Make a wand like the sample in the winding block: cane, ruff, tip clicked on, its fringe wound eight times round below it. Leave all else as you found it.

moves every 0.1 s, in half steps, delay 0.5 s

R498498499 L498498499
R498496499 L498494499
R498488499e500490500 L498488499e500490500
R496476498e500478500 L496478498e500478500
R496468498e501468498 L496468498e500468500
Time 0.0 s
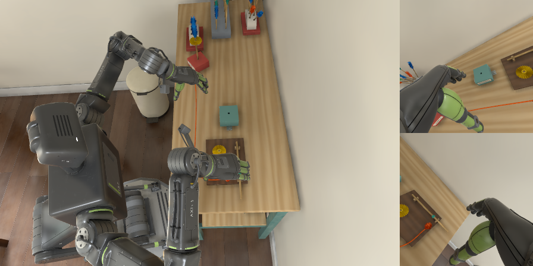C561 R503698326500600500596500528096t515488623i521606624m504606625r487607622l472604602e472678248 L474707409500600500404500472096t515512623i521394624m504394625r487393622l472396602e406690457

R498462499e501462498 L498460499e500462500
R498452499e500456500 L498452499e501456498
R498444499e499454502 L498444499e502452496
R498446499e499456502 L498446499e501454498
R498454499e500458500 L498454499e501458498
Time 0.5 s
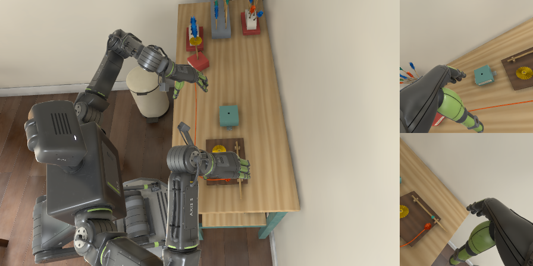C561 R503695326500600500596500528096t515488623i521606624m504606625r487607622l472604602e472676248 L474703409500600500404500472096t515512623i521394624m504394625r487393622l472396602e406687457

R498458499e500460500 L499458497e500460500
R498462499e500462500 L499462497e500462500
R496464498e501464498 L498464499e500464500
R496460498e500462500 L498460499e500462500
R498458499e500462500 L498458499e500462500
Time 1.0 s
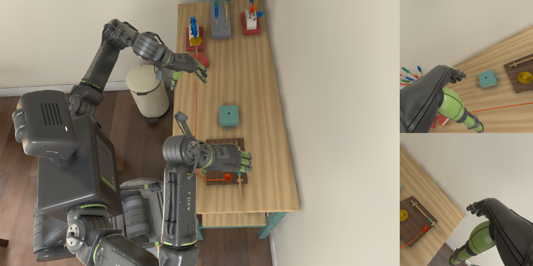C561 R503682326500600500596500528096t515488623i521606624m504606625r487607622l472604602e472664248 L474690409500600500404500472096t515512623i521394624m504394625r487393622l472396602e407675456

R498460499e500462500 L496460498e500464500
R498462499e500464500 L496462498e500464500
R498462499e500464500 L498462499e500464500
R498462499e500464500 L498462499e500464500
R496464498e501466498 L498464499e502466501
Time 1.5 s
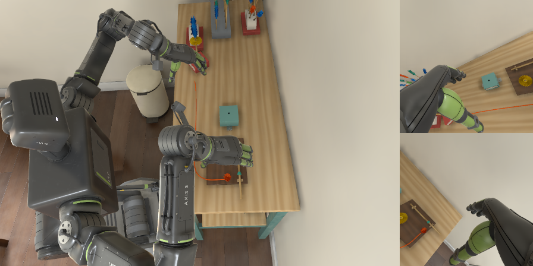C561 R503671326500600500596500528096t515488623i521606624m504606625r487607622l472604602e472653248 L474679409500600500404500472096t515512623i521394624m504394625r487393622l472396602e407664456

R496462498e501464498 L498462499e502464501
R499458497e500460500 L498456499e500460500
R498458499e500460500 L498458499e500460500
R498460499e502462501 L496460498e500462500
R498460499e502462501 L496460498e500460500
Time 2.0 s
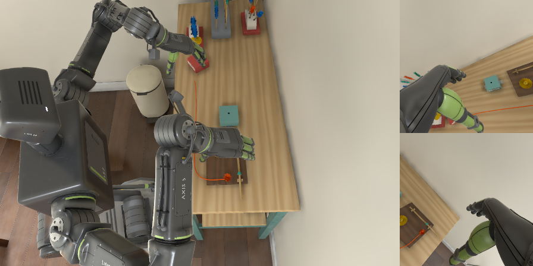C561 R503661326500600500596500528096t515488623i521606624m504606625r487607622l472604602e472643248 L474669409500600500404500472096t515512623i521394624m504394625r487393622l472396602e407654456

R498458499e500460500 L498458499e500460500
R496460498e500462500 L498460499e500462500
R496466498e501466498 L496466498e500466500
R496476498e502472496 L497476496e499472502
R498488499e501484498 L499488497
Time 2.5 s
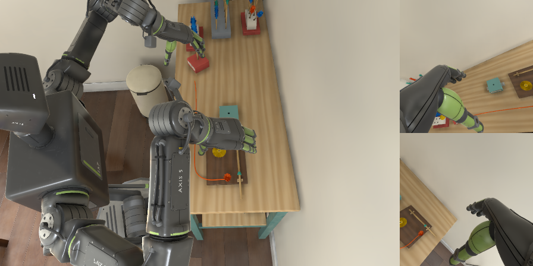C561 R503650326500600500596500528096t515488623i521606624m504606625r487607622l472604602e472632248 L474658409500600500404500472096t515512623i521394624m504394625r487393622l472396602e407643456

Re502496501
hold
hold
hold
hold
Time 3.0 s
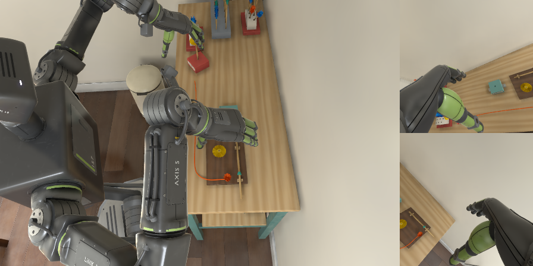C561 R503642326500600500596500528096t515488623i521606624m504606625r487607622l472604602e472622248 L474650409500600500404500472096t515512623i521394624m504394625r487393622l472396602e406633457

Li501500500r500508501l500501501
L498496499i502500500m501500500r500538496l502520507
Lm502500500r502563471l505552499
Li502500500r502554450l507563471
Lr503528451l505543452
Ll502514460
Ll500500484
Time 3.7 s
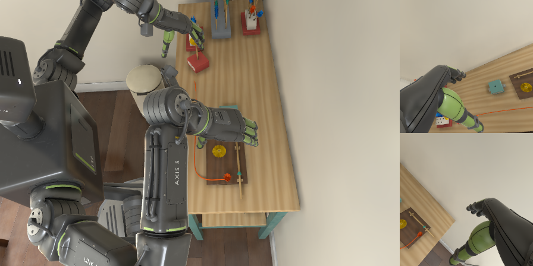C561 R503642326500600500596500528096t515488623i521606624m504606625r487607622l472604602e472621248 L474650409500600500404500472096t515512623i521394624m504394625r488395622l472396602e406633457

Lr500499497l501500498
Lr500500498l501500498
Ri501500500r500492501l500499501
Ri502500500m501500500r500462496l502480507
Rm502500500r502437471l505448498 Ll500500499
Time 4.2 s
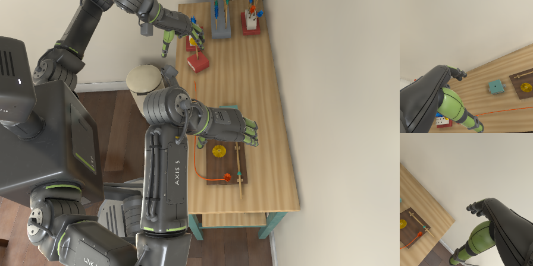C561 R503642326500600500596500528096t515488623i521606624m504606625r487607622l472604602e472621248 L474650409500600500404500472096t515512623i524395624m506394625r490460570l478462565e406633457

Ri502500500m502500500r502446450l507437471
Rr502472451l505458452
Rr501495472
Rl500500482
Rr500501497
Rr500500498l501500498 B500503498
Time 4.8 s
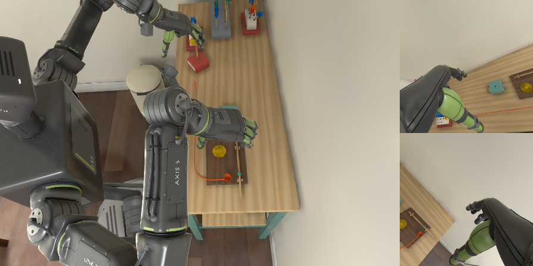C561 R503642326500600500596500528096t515488623i523605624m505606625r487568616l474581609e472621248 L474650409500600500404500472096t515512623i524395624m506394625r490460566l479461560e406633457

B501512491
B503524480
R496496509 B504536471
B505545465
B506551460
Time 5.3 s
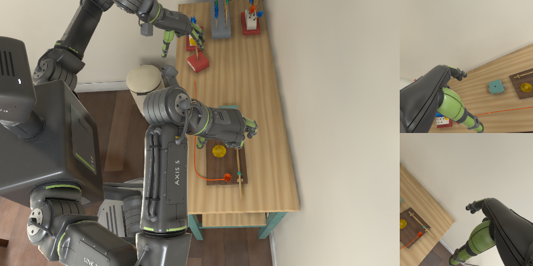C561 R503642326500600500596500528096t515488623i524605624m506606625r490540568l478539562e472621248 L474650409500600500404500472096t515512623i524395624m506394625r490460566l479461560e406633457

B507553458
B507551459
B506546463
B504538470
L496496491 B503527478
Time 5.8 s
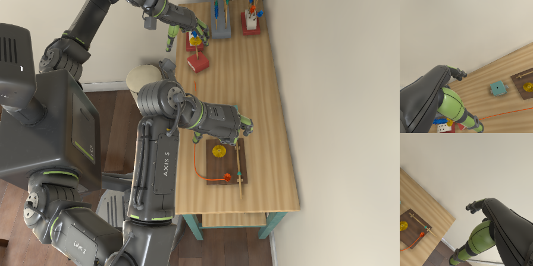C561 R500642331500600500598500520096t515488623i524605624m506606625r490540566l479539560e463621256 L478650415500600500402500480096t515512623i524395624m506394625r490460566l479461560e414633469

B502515488
hold
hold
hold
hold
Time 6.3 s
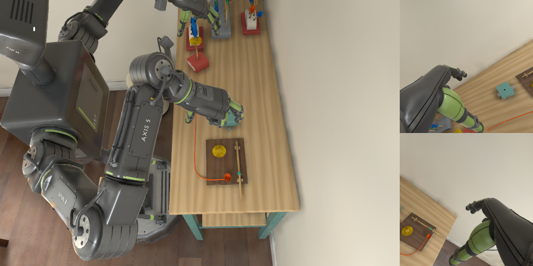C561 R496642341500600499600500506096t515488623i524605624m506606625r490540566l479539560e448622271 L486650427500600500400500494096t515512623i524395624m506394625r490460566l479461560e431633489

hold
hold
R498498502
hold
hold
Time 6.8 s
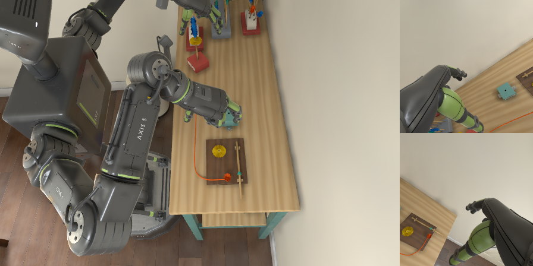C561 R495642341500600500600500503096t515488623i524605624m506606625r490540566l479539560e446622273 L487650428500600500400500497096t515512623i524395624m506394625r490460566l479461560e434633492

hold
L500506492t500490501i500514501m500511500
L504518482t500488501i500515501m500512500
L510536469t500487501i500513500m500512500
L515550458t500488500i500511500m500512500
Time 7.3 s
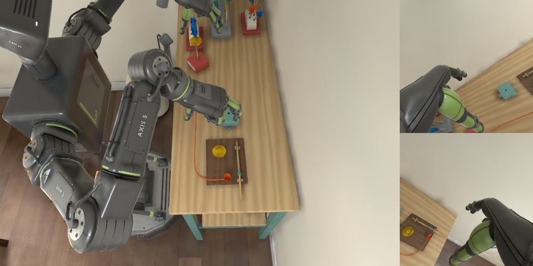C561 R495642342500600499600500503096t515488623i524605624m506606625r490540566l479539560e446621273 L488650429500600500400500497096t515512623i524395624m506394625r490460566l479461560e434633492

L517562446t500487500i500512500m500512500
L521570439t500488500i500512500m500512500
L522574435t500488500i500512500m500512500
L522576435t500489500i500512500m500512500e546526456
L521574437t500490500i500511500m500512500e542524456
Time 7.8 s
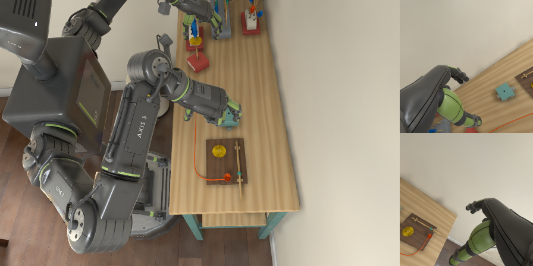C561 R495642342500600500600500503096t515488623i524605624m506606625r490540566l479539560e446621273 L489654425500600500400500497078t515501624i524409625m506405625r490460566l479461560e436634490

L521574437t500491500i500506500m500507500
L521574437t500496500i500503500m500505500
L521574439498500500500t500497500m500504500
L523574439t500500499i500501500m500501500
L523574437t500495499i500503499m500503499r500499499l500499498
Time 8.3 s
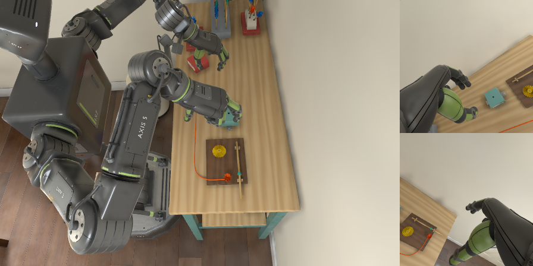C561 R495642342500600500600500503096t515488623i524605624m506606625r490540566l479539560e446621273 L495672411500600500400500497046t515485624i524425626m506422625r490460566l479461560e448640480

L521574437t500497500i500500499m500501500r500499500l500500499e527534436
L521572439t500497500i500502500m500502500l500500499
L521572439t500494499i499503500m500503499r500500498l500500498
L521574439t500501500i500499500m501500500r500500501l500500501
L523574439i500498500
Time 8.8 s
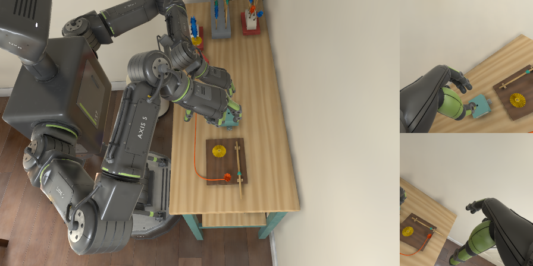C561 R495642341500600500600500503096t515488623i524605624m506606625r490540566l479539560e446621273 L502693393500600500400500497026t515475624i524434626m506433625r490460566l479461560e459650466

L523574439t500503501m500498501
L523574439e501540425
L522572441e498534422
L521564447e490542429
L518554455e482556439
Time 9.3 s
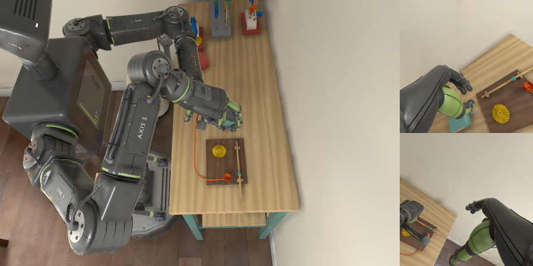C561 R495642341500600500600500503096t515488623i524605624m506606625r490540566l479539560e446621273 L509717374500600500400500497017t515469623i523437625m506436625r490459565l479461558e465661448

L510536469e480554457
L506522483e483540474
L503510495
hold
hold
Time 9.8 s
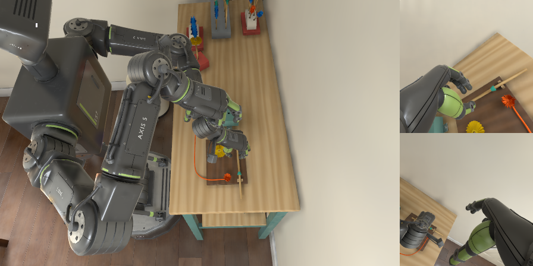C561 R495642341500600500600500503096t515488623i524605624m506606625r490540566l479539560e446621273 L516737357500600501400500497023t515472624i524435625m506434626r490459566l478461560e465673427

hold
hold
L498496502
L497494504
hold
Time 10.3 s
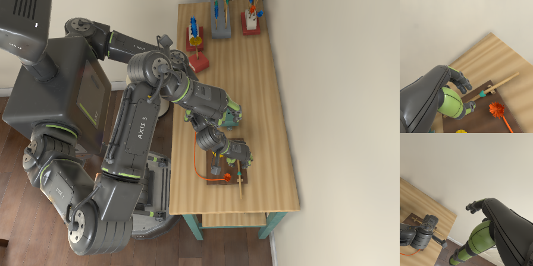C561 R495642341500600500600500503096t515488623i524605624m506606625r490540566l479539560e446621273 L518744352500600500400500497023t515472624i524435625m506434626r490459566l478461560e461681421

L497496504
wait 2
L499504504
L501512504
L501520504
L501526504
L501530506500502500500
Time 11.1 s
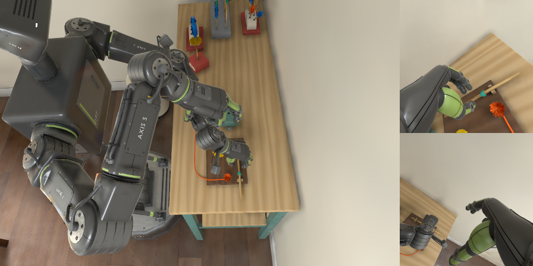C561 R495642341500600500600500503096t515488623i524605624m506606625r490540566l479539560e446621273 L518743352500600500400500497023t515472624i524435625m506434626r490459566l478461560e461681421

L501530506
L499528504
L498522502
L498514502
L498506502
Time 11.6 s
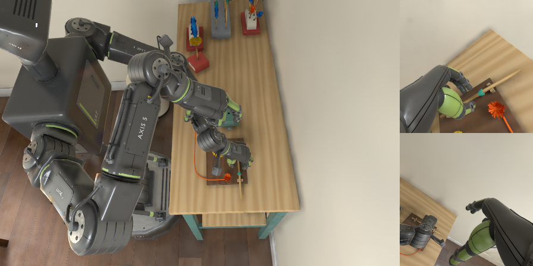C561 R495642341500600500600500503096t515488623i524605624m506606625r490540566l479539560e446621273 L519749353500600500400500497023t515472624i524435625m506434626r490459566l478461560e460683420

hold
L498500502
hold
Lm501499500
Lt500502500i500498500m501497500
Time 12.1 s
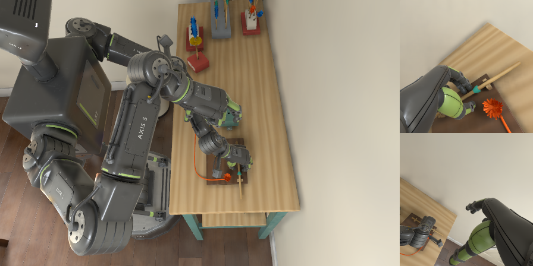C561 R495642341500600500600500503096t515488623i524605624m506606625r490540566l479539560e446621273 L519755354500600500400500498023t515472624i524435625m506435625r490459566l478461560e459687419

L498490502t500503500
L500482502t500497500i500503500m500503500
L500484502t500495499i500502500m499503499r500500499l500500499
Lt501490498i499504499m499505499r500500497l501500497
Lt500499500i499500500m500501500r500501500l501500500
Lt500497500i500502500m500502500r500500499l500500499
Lt500503501i501499501m500499501r500500501l500500501
Lt500497499i500502499m500502499r500500499l500499499
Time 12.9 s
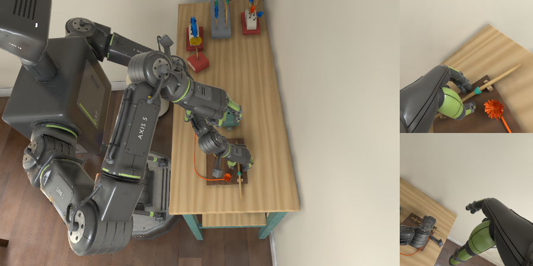C561 R495642341500600500600500503096t515488623i524605624m506606625r490540566l479539560e446621273 L520753353500600500400500498023t515472624i524435625m507434625r490459566l478461560e459686419

Lt500501500i501500500m500501500r500500501l500500501
Lt500496499i500502499m500502499r500500499l500500499
Lt500499501i500502501m500503501r500500501l500500501
Li500503501m500503501
Lt499499501i500503501m500503501
Lt500497500i500505500m500505500
Lt500496500i500506500m500505500
Lt500496500i500506500m500505500
Lt500501500i500505500m500500499
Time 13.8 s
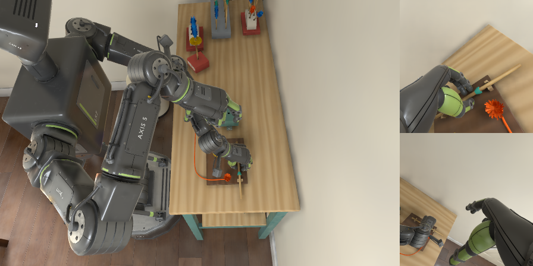C561 R495642341500600500600500503096t515488623i524605624m506606625r490540566l479539560e446621273 L519753353500600500400500498013t515466623i524438625m506438624r490460565l479461558e459686419

Lt500496498i499502498m500502498
Lt501491497i499504498m500504498r500500497l500500498
Lt501489497i499503498l501500497
hold
Lt501492497m499504498r500500497l501499497
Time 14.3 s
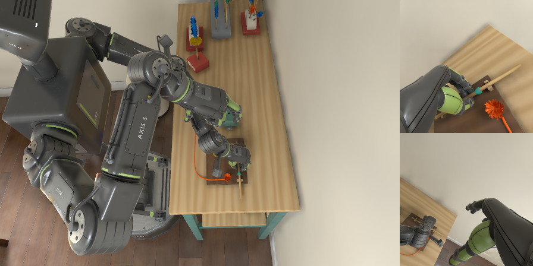C561 R495642341500600500600500503096t515488623i524605624m506606625r490540566l479539560e446621273 L519753353500600500400500498005t515464625i524444626m506444626r490460566l479461559e459686419

hold
Lr500500497l500500498
Lt501492498m500504498r500500497l500500498
hold
Rt500501500m500499500 Lr499499497l500499498
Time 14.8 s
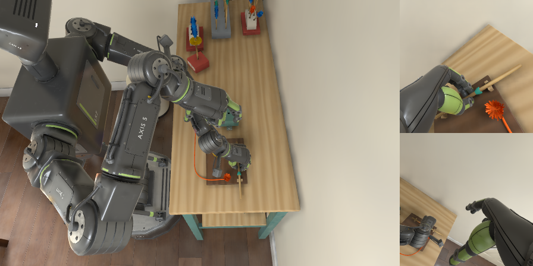C561 R495642341500600500600500503096t515488623i524605624m506606625r490540566l479539560e446621273 L519753353500600500400500498004t515463624i524444626m507444625r491460563l479461557e459686419

L498492502
L499486504
L499474504498500500500r500499499l500499499
L497462505496498499500
L495450513490498498500
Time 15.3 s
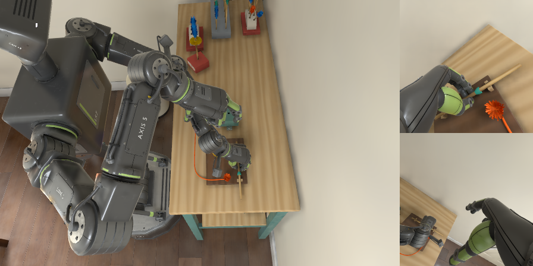C561 R495642341500600500600500503096t515488623i524605624m506606625r490540566l479539560e446621273 L519753353500600500400500498004t515463624i524444626m506445625r491460559l479460554e459686419

L495446524484496497500r500499499l500500499
L493450535478494496500
R497500504t500510501i500493501m500494500 L491452543471494492500
R497510504500498500500t500517501i500485501m500488500 L492456547467494491500
R497524504500494500500i500486501m500488500 L490460549465492493500
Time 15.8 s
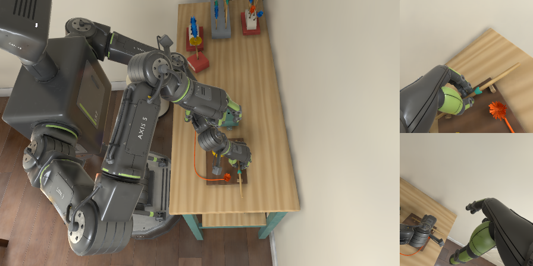C561 R495642341500600500600500503096t515489623i524605624m506606625r490540566l479539560e446621273 L519748354500600499400500497004t515463624i524444626m506445625r490459557l478458552e460684422

R497546505500492500500t500506500i500491500m500489500 L490462549465492493500
R497564505500488500500t500502500m500495500 L490460547465492493500
R496582507500484500500t500501500i500501500m501500500 L490460547465492491500e466508577
R498594508500482498500t500501500i500499500m500498500 L490462549465492491500
R498600508500482498500m500498500 L490464549465492493500
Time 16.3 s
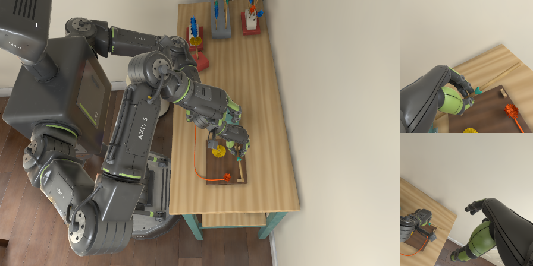C561 R495643342500600500600500504086t515497624i524598626m506600625r490540566l479539560e446622273 L518735362507597477400505492004t515463624i524444626m506445625r490458556l478458551e460684443

R496600509500482500500e498548481 L490468551465492493500
R496600509500480500500e497546485 L489474553465492491500
R496598507500480500500e497546487 L489480555465492491500
R496598507500482500500 L487486554465492491500
R496600507500482500500 L486490556465492491500
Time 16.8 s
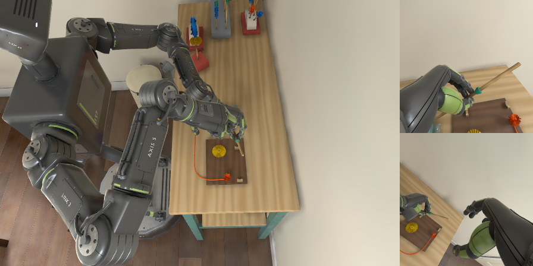C561 R495662343500600500599500516070t515505624i524590626m506591625r490540566l479539560e446633268 L516724374517583447402509482004t515463624i524444626m506445625r490458556l478458551e450688465

R496600507500482498500 L486492558465492491500
R498598508500482498500 L488494559465492491500
R499596514500482500500e505540505 L488494557463492490500
R500592520500484500500 L488496557463492492500
R503582535500490498500 L489500555465492493500
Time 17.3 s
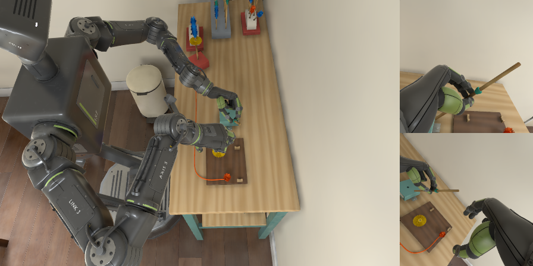C561 R495690345500600500594500534068t515505624i524588626m506589625r490540566l479539560e446646264 L514717388528560425405509471004t515463624i524444626m506445625r490458556l478458551e434693481

R506576550502494498500 L492506549467492491500
R509568565502496500500 L493512542469492492500
R512562572 L493514533473494492500
R510554569e537536567 L495512524481496494500
R508544559 L497510514488496498500
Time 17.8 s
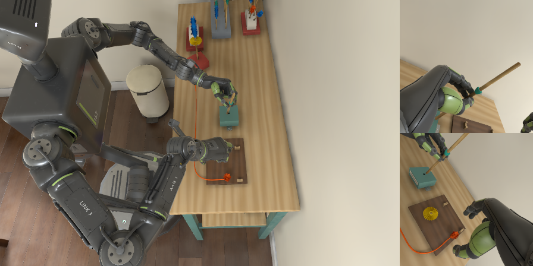C561 R495715348500600500588500548068t515505624i524588626m506589625r490540566l479539560e447659265 L511714402537532413407506463004t515463624i524444626m506445625r490458556l478458551e413703487

R506530540 L499504506494498499500
R501518525
R500506510
hold
hold
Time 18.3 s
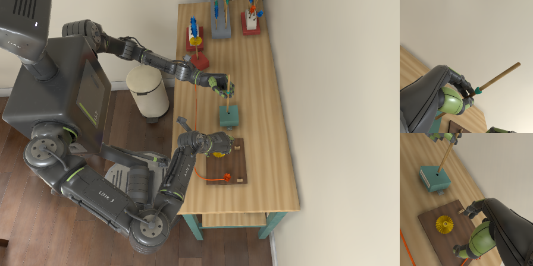C561 R498737366499600500585500552068t515505624i524588626m506589625r490540566l479539560e457671280 L509717414543503410410501457004t515463624i524444626m506445625r490458556l478458551e398716478

hold
R498498500
hold
L499498496
R496496497
hold
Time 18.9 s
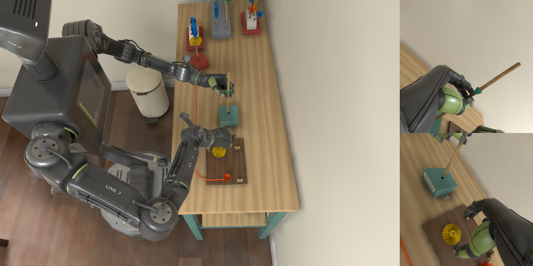C561 R499742373500600500585500552068t515505624i524588626m506589625r490540566l479539560e459675287 L510717415544500410410500456004t515463624i524444626m506445625r490458556l478458551e397717477

hold
R498498500
L498498500
L501504504
L504508509
L504508509
L503506507
hold
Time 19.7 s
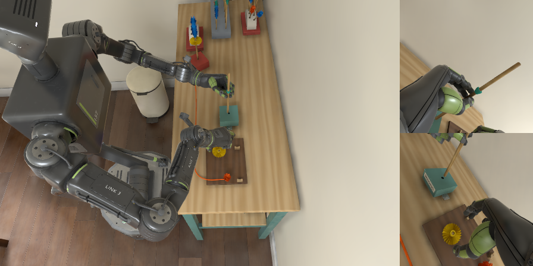C561 R499742373500600500585500552068t515505624i524588626m506589625r490540566l479539560e459675286 L510717414544500410410500456004t515463624i524444626m506445625r490458556l478458551e397717477

hold
hold
L498500498
L498502498
L498506500
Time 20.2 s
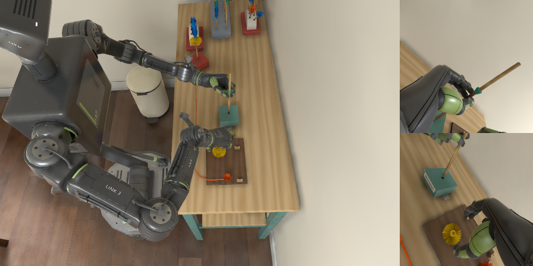C561 R499742373500600500585500552068t515505624i524588626m506589625r490540566l479539560e459675286 L511720416544500410410500456004t515463624i524444626m506445625r490458556l478458551e397717476

L498508500
L498508498
L496508497
L496506499
L498500500
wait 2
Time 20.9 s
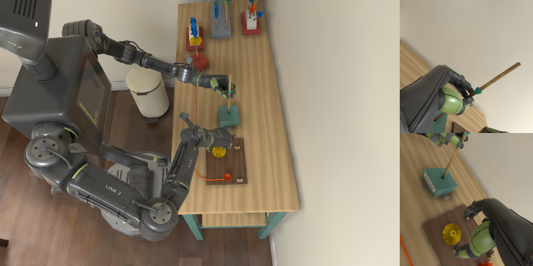C561 R499742373500600500585500552068t515505624i524588626m506589625r490540566l479539560e459675286 L511721416544500410410500456004t515463624i524444626m506445625r490458556l478458551e397718476

R498504500t500503500i500497500m500497500 L498500498
R498514500t500509500m500496500r500500499l500500499 L498504498502500500500
R496526499t500503500m500497500r501500500 L499510496504500501500
R495534497t500510500i500496500m500495500r500500499 L499516496
R496538497t500497500i500499500m501500500r500500501 L497520495502500498500
R496540499m500501500 L496520497
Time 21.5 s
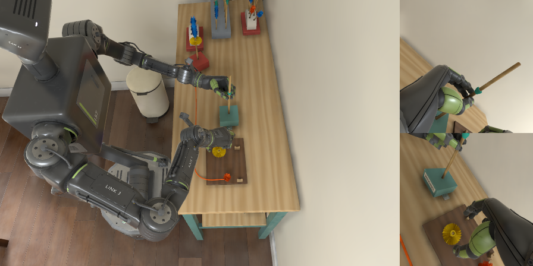C561 R499742373500600500585500552068t515505624i524588626m506589625r490540566l479539560e459675286 L511723416544500410410500456004t515463624i524444626m506445625r490458556l478458551e397718475

R496532499i500502500 L498514498502500500500
R498524498i500501500e500508508 L500508500
R498516500 L498502500
R498508500
hold
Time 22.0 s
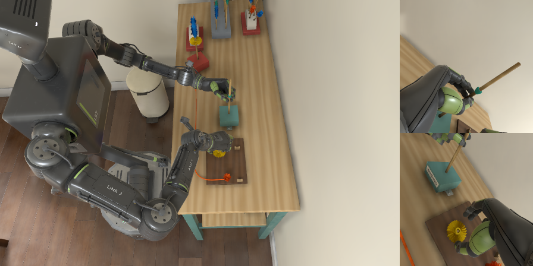C561 R499750372500600500585500552055t515514624i524584626m506583625r490540565l479539559e458680287 L511727415544502410410501456004t515463624i524444626m506445625r490458556l478458551e397720473

hold
Rt500506500i500496500m500495500
hold
Ri500496500
Rt500505500i500495500m500495500
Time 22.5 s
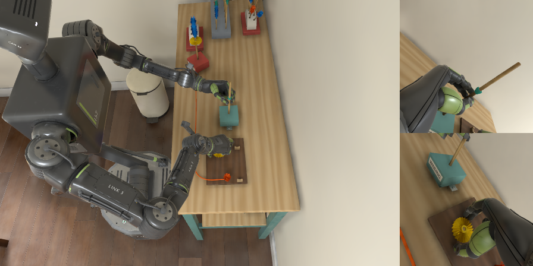C561 R499756373500600501585500552062t515508624i524585626m506585625r490540566l479539559e457682289 L511729415544503410410501456004t515463624i524444626m506445625r490458556l478458551e397720472

Rt500505500m500495500
Ri500495500
Rt500499500i500495500m500501500
Rt500501500i500499500m501500500
R496504497t500505500i500498500m500498500r500500499
Rr500500497l500501498
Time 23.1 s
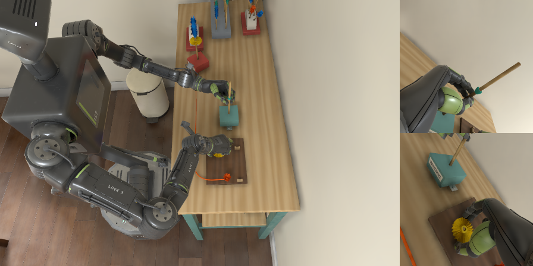C561 R498756373500600501585499552054t515512624i524581626m506580625r490540566l479539559e457682289 L511729415544503410410501456004t515463624i524444626m506445625r490458556l478458551e397720472

hold
Rm500497500r500500497l501500497
hold
R496504497498500500500r500501498l500500498
hold
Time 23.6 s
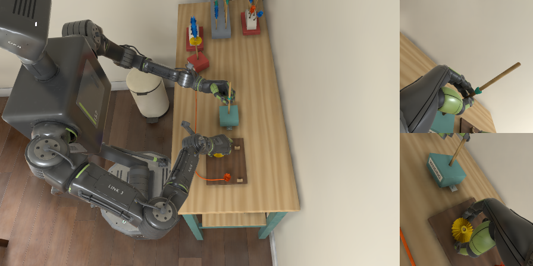C561 R499756373500600501585499552052t515512624i524579626m506579625r490540566l479539559e457682289 L511729415544503410410501456004t515463624i524444626m506445625r490458556l478458551e397720472

hold
R496496497
R496484497
R500462502500496500500
R500442508500492500500
R503422515500488500500
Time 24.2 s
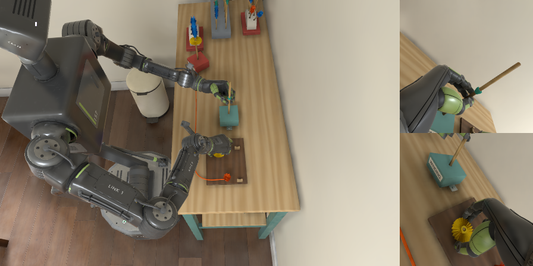C561 R498756373501600500585499552051t515513624i524579626m506579626r490541562l479540555e457682289 L511729415544503410410501456004t515463624i524444626m506445625r490458556l478458551e397720472

R504410521500482500500e520440502
R507400528500478500500e521432506
R508396532500474500500e520432512
R508394532500472500500e516432511
R508394532502472500500e513438515
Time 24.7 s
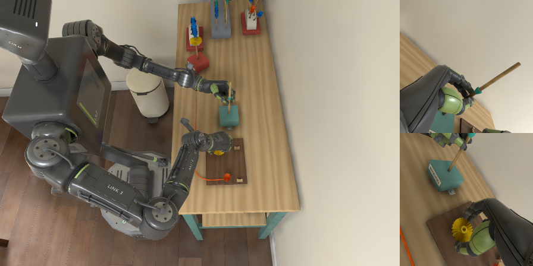C561 R498750373500600500584500554051t515513625i524579626m506579626r490541562l478540555e459678288 L511729415544503410410501456004t515463624i524444626m506445625r490458556l478458551e397720472

R507396534502472500500e514442523
R509404535500472500500
R512414539500470500500
R515430544500468502500
R519446549500466500500
